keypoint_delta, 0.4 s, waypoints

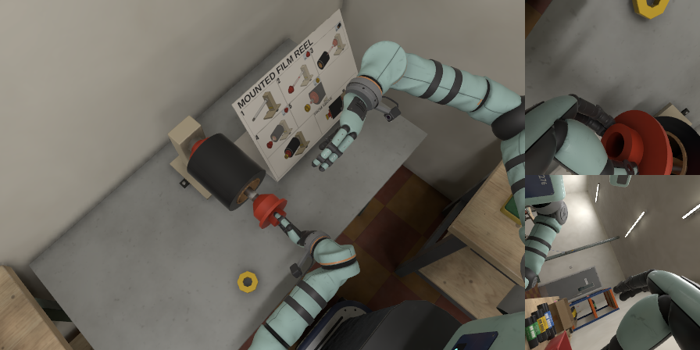R 80 606 296, -65 60 -47, -14 -70 -70, 81, tips 13 -13 102, 18 91 103, 3 92 104. L 1 903 270, -70 -2 71, -8 -99 -11, 35, tips 13 -15 104, 18 -63 105, 3 -62 106. Base. Camera 1053, -4 92 39, 100 4 0

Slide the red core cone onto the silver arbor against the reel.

R500500500500500500500500499t500501500i500501500m500500500 L478500523501515499498486496t502471491i500522494m501512496 B500500500
